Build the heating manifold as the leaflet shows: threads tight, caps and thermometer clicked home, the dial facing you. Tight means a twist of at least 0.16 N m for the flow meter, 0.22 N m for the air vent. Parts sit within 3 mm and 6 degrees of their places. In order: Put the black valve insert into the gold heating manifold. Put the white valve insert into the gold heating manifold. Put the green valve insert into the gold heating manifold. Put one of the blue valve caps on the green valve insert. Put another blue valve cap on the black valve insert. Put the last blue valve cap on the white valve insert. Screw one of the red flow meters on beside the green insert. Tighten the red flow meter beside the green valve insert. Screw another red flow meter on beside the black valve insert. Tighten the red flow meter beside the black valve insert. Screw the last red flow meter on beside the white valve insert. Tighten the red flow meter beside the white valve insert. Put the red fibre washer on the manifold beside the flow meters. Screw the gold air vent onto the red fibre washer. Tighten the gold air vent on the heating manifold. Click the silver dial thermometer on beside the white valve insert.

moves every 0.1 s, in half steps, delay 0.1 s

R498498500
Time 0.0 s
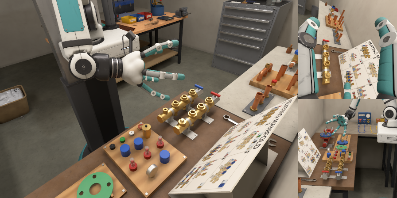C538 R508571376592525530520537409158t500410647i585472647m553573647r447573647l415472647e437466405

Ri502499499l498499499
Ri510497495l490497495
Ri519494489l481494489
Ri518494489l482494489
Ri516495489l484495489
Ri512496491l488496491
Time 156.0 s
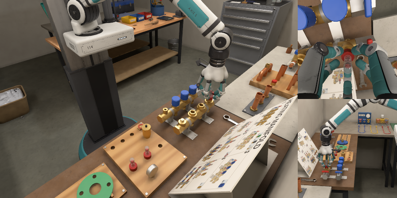C538 R563624412500600500592500460036t500474646i526492646m516521646r485521646l475492646e487503449

R496508501t500502500i498501500m498498500r501498500l502500500
R496504501t500504500i496501500m496496499r502496500l504501500
Rt500504500i496501500m496496499l504501500
Rt500504500i496501500m497496500r502496500l504501500
Rt500504500i495502500m501500500r502497500l504501500
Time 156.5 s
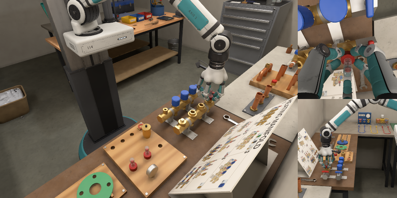C538 R562626412500600500592500461029t500477646i523493647m513518646r487518646l478493646e487504449

Rt500504498i493503497m496494497r504495497l507502497
Rt500509494i486505491m491487491r508489492l513504492
R498498500t500512492i481506488m488483488r511485489l517505489
R498498500500502500500r510486490
R498496500500512500500t500511494i483506490m490485490r510488491l515505491
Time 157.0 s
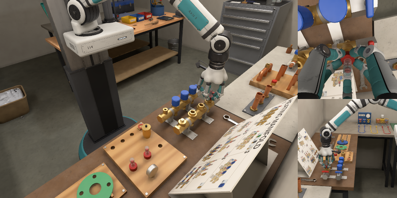C538 R562626412500600500592500460024t500479645i520493646m512517645r489515645l482494645e487505449

R498496500500524500500t500511495r509488492l514505492
R498496500500530500500t500512494i482507489m489485489r509487491l516505491
R498496500500532500500t500514493i480509488m486483488r510484490l518504490
R498496500500532498500t500515492i478511486m484482486r510482488l520504488
R498496500500530498500t500516491i477512484m482482485r510481487l521503487
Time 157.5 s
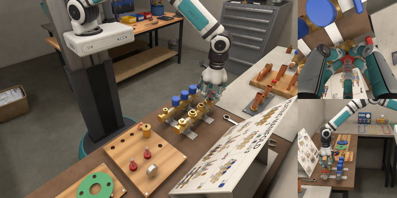C538 R562626412500600500580500440023t500480645i520491646m514515645r491516645l482496645e487505449

R498496500500524500500i477513484
R498496500500516500500r509480487l521502487
R498494500500512500500
R498494500500512500500i478514484r508480487l521501487
R498496502498512500500
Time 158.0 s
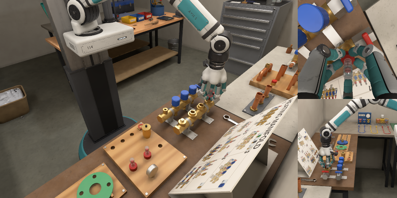C538 R562626412500600500569501428023t500480645i520491646m514515645r491516645l482496645e487505449

R498496502498512498500i478515484m481483485l521500487
R498494500500512498500
R498494500500514500500i478516484r507479487l522499487
R498496500500514500500
R498496500500514500500i479517485m479484485l522497488
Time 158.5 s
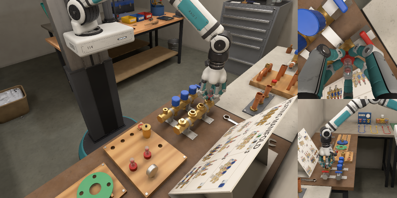C538 R562626412500600500562500421023t500480645i519491645m514514645r491517645l482497645e487504449

R498494500500512500500i479517484m479485485r506478487l523496487
R498494500500512500500
R498496500500514498500i480518484m478486485r505478487l524494487
R498496500500514498500
R498494500500514500500t501517490i481519484m478487485r504477487l524492486
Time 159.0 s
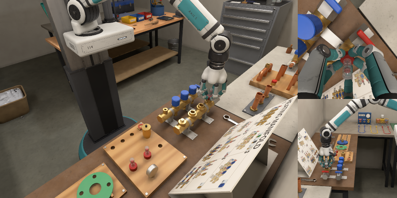C538 R562626412500600500554500416023t500479645i519491645m514513645r492517645l481497645e487505449

R498494500500514500500
R498496500500514498500t501517490m476488485r503476487l525490486
R496494501500516498500t501517490i482520485m476489485r502476487l525489486
R496498501500500500500
Rt501517490i482521485m475490485r501475487l526487486
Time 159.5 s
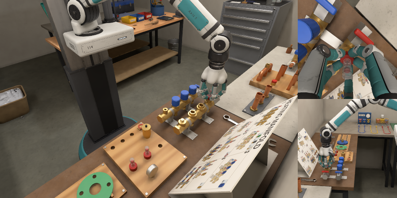C538 R563626412500600500547500412023t500479645i518491645m514513645r492517645l481498645e487504449

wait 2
Rt501517490m475490485r501475487
Rt501516490i481517485m476490485r502476487l526490486
Rt500508496i490506494m490493494r503490495l513497494
Rt500500501i499500500m500499500r501500500l501500500
Rt500499500i501500500m500501500r499500500l500499500
Rm499501500r499500500l499499500
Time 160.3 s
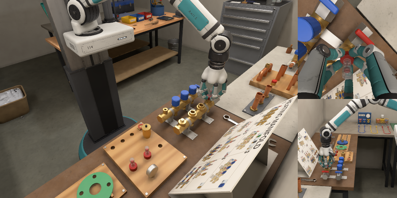C538 R563626412500600500550500413025t500478646i520492646m515514645r492518645l479498645e487505449

Rt500499499i500501499m499501499r498500499
R498498500i501501500m499501500l499498500
Rt500499500i501501500m500502500r498500500
Ri501501500m500501500l499498500
Rm500501499
Rl500500499
hold
Rl500501500
hold
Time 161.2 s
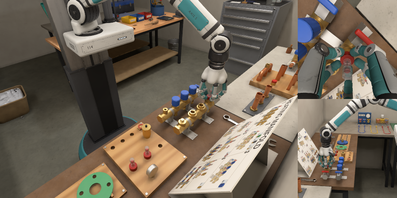C538 R563626412500600500549500413029t500476645i522492645m515516644r490519645l478496645e487505449

R496486501
R496468501t500498501i502500501m500504502r496501501l498497501
R496440501500500498500t500501501i499501501m498502502r498498501l501497501
R496416501t500502499i497501499m497500500r500497499l503498499
R489404494497498496500t500510495i486505493m491489493r508488493l514503493
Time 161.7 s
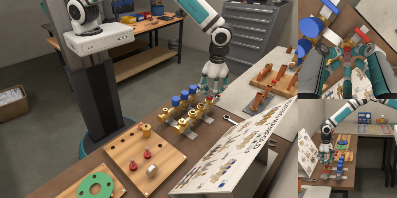C538 R562617412501600500549499413031t500476646i522493646m515519646r487519646l477494646e485500450

R476406484494496491500t500502501i499500501m499499501r500499501l501500501
R457428468491492486500t500501500i498501499m498498499r501499500l501500500
R433464453488488482500t500506497i491503495m494492495r505493496l508502496
R421498443484486483500t500499500i502499501m501502501r498502501l498499501
R418520439483486485500t500496503i506498504m503505504r496505504l495498504
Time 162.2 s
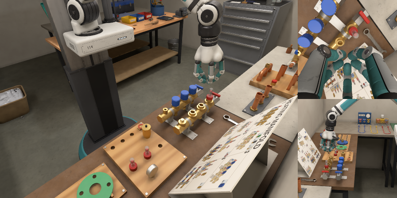C538 R552600403513599492554486417012t500484643i512496642m508510642r493510642l487496642e472483452

R418530439481486488500m505507505
R416532440479486488500
R417532442478486490500r499501500
R418532441478488492500
R420532439486488501500
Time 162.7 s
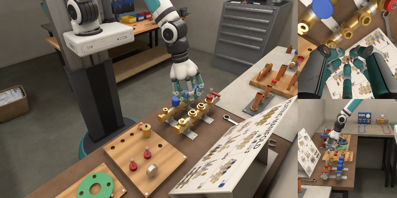C538 R530609386526594477562465430027t500478647i520493647m512517647r487517647l480493647e461476447

R420532437497488513500
R420532437504488520500
R420530437509488523500
R420530437513486522500
R420530437514486520500
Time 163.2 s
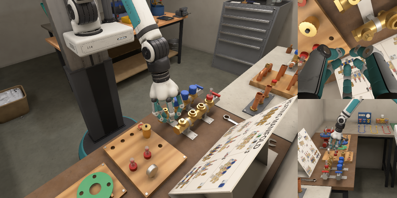C538 R509618369516597480574475438027t500478647i520493647m512517647r487517646l480493647e456481436

R422532436516486517500
R424530440516486517500
R437524450515488513500
R454516463515492511500
R471510479512494508500
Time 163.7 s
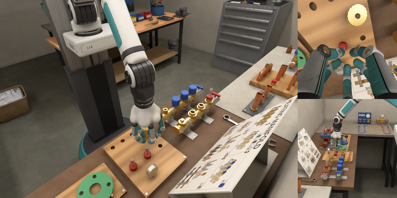C538 R490626353503600496584496446027t500478647i520493647m512517647r487517646l480493647e452492421

hold
R498498500
hold
hold
hold
hold
